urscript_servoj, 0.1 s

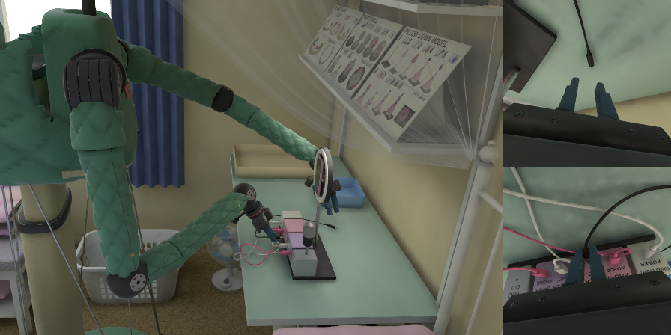R joints 3 11 -34 109 -12 -80 44, 651 -48 46, 55 -7 -83, 13 99 0, 11. L joints 64 27 -90 67 90 -42 -34, 931 63 75, 20 -48 -86, 92 39 0, 29. Torso joints 873. Base. Camera 213 -1445 959, 22 89 -40, 98 -22 5
servoj([0.0607, 0.1946, -0.6007, 1.8953, -0.2118, -1.3963, 0.7707]) # right
rq_move(230) # right
servoj([1.1115, 0.4704, -1.5729, 1.1705, 1.5731, -0.7379, -0.5976]) # left
rq_move(188) # left
set_torso([0.873])
set_base([0.000, 0.000, 0.0000])

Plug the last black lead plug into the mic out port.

servoj([0.0659, 0.1939, -0.5983, 1.8911, -0.2082, -1.3962, 0.7682]) # right
rq_move(255) # right
